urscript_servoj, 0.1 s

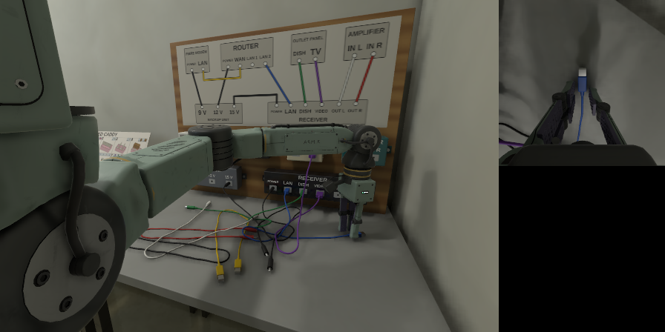R joints -12 93 90 78 -93 -90 -3, 765 -273 807, 0 0 -100, -89 -45 0, 24. Torso joints 609. Base. Camera 154 -213 1130, 90 35 -25, 35 -94 -2
servoj([-0.2101, 1.6299, 1.5764, 1.3593, -1.6254, -1.5786, -0.0505])
rq_move(204)
set_torso([0.609])
set_base([0.000, 0.000, 0.0000])

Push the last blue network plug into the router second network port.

servoj([-0.2127, 1.6181, 1.5817, 1.3652, -1.6132, -1.5685, -0.0534])
